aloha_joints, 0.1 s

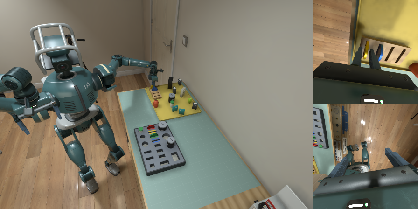R joints 158 40 -120 94 -41 107 -133, 355 -218 455, 0 0 -100, 0 -100 0, 110. L joints 100 140 -103 94 -98 84 20, 26 668 50, 0 0 -100, 91 -42 0, 21. Torso joints 381. Base. Camera 1002 -220 984, -54 52 -66, 68 73 2
[1.742, 2.441, -1.801, 1.637, -1.714, 1.463, 0.354, 0.19, 2.761, 0.701, -2.099, 1.633, -0.707, 1.860, -2.324, 1.00, 0.381, 0.000, 0.000, 0.000]

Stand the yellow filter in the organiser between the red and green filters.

[1.740, 2.441, -1.798, 1.638, -1.712, 1.465, 0.354, 0.06, 2.760, 0.701, -2.099, 1.633, -0.707, 1.860, -2.324, 1.00, 0.381, 0.000, 0.000, 0.000]
